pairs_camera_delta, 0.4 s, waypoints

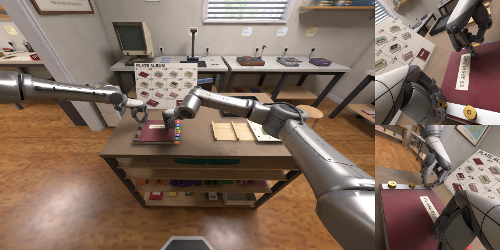R -110 17 687, -18 73 66, -63 -60 49, 0, tips 22 48 87, 18 54 135, 7 47 80, -11 44 72. L -262 -32 726, -1 74 67, -75 44 -50, 11, tips 16 -33 134, 27 -62 136, 7 -60 135, -12 -47 60. Base. Head 0 42. Camera 516, 0 -74 -67

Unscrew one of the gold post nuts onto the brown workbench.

R: position x=+0 y=+6 z=+7 rotation rx=-0.3 ry=+0.4 rz=-0.3 thumb thumb_x=+0 thumb_y=+0 thumb_z=+0 index index_x=-3 index_y=+13 index_z=+2 middle middle_x=-1 middle_y=+0 middle_z=-1 ring ring_x=+0 ring_y=+0 ring_z=+0 | L: position x=+1 y=+3 z=-1 rotation rx=-0.3 ry=-20.7 rz=-19.0 grip=-11 thumb thumb_x=+1 thumb_y=-10 thumb_z=-3 index index_x=-3 index_y=+11 index_z=-4 middle middle_x=-1 middle_y=+4 middle_z=-2 ring ring_x=+0 ring_y=+0 ring_z=+0 | base forward=+0 left=+0 turn_left=+0.0 | head pan=+0.2 tilt=+0.1
